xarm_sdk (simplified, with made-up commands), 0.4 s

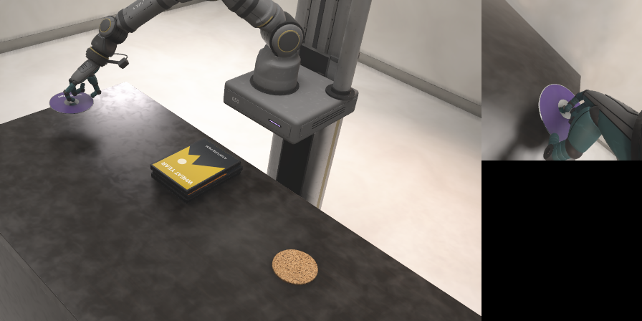R 520 -313 56, 0 0 -100, 99 -17 0, 29, tips 13 12 91, 13 70 91, 5 37 56. Camera 1227 895 879, -62 -52 -59, -70 71 10
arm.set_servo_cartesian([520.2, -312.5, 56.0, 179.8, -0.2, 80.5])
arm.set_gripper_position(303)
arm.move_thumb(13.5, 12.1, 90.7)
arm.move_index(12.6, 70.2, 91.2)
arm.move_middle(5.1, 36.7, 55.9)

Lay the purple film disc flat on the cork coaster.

arm.set_servo_cartesian([514.5, -218.9, 76.2, 179.7, -0.1, 87.2])
arm.set_gripper_position(150)
arm.move_thumb(12.7, 15.7, 89.9)
arm.move_index(13.0, 66.0, 90.5)
arm.move_middle(5.1, 36.7, 55.8)
